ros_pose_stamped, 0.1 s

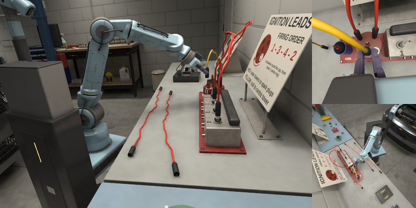R 373 -491 168, 27 -68 -69, -93 -37 1, 15. Base. Camera -602 -761 409, 81 46 -37, 46 -88 -9
pose: {position: {x: 0.3732, y: -0.4915, z: 0.1679}, orientation: {x: 0.762, y: -0.514, z: 0.326, w: 0.224}}
gripper: {position: 0.0153}
base: {forward: 0.0000, left: 0.0000, turn_left: 0.000}

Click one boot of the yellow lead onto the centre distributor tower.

pose: {position: {x: 0.3749, y: -0.4962, z: 0.1659}, orientation: {x: 0.761, y: -0.514, z: 0.326, w: 0.224}}
gripper: {position: 0.0013}
base: {forward: -0.0002, left: -0.0001, turn_left: 0.000}
